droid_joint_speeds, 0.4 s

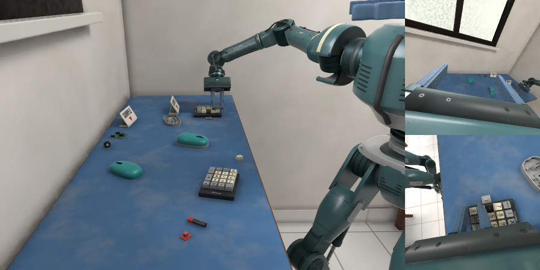R joints 64 111 -95 70 -36 79 -116, 210 -630 45, 28 50 -82, 87 -49 0, 24. L joints 61 38 -14 130 -108 68 23, 428 96 431, 62 -78 -7, -78 -62 3, 110. Torso joints 354. Base. Camera 907 432 444, -47 -80 -38, -86 51 0

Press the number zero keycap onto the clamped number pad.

[-0.01, 0.03, 0.06, 0.02, -0.02, 0.03, 0.04, 0.72, 0.00, 0.00, 0.00, 0.00, 0.00, 0.00, 0.00, 0.00, 0.000, 0.000, 0.000, 0.000]
